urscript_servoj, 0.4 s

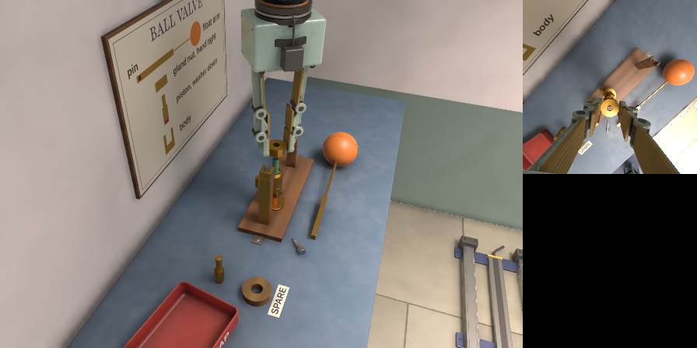R joints 33 47 83 0 51 21, 782 -488 178, 0 0 -100, -81 -59 0, 37. Torso joints 163. Camera 596 175 645, 24 -74 -63, -95 -32 2
servoj([0.5757, 0.8216, 1.4403, -0.0012, 0.8820, 0.3618])
rq_move(201)
set_torso([0.163])

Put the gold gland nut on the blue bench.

servoj([0.6123, 0.8727, 1.3873, 0.0013, 0.8832, 0.5959])
rq_move(214)
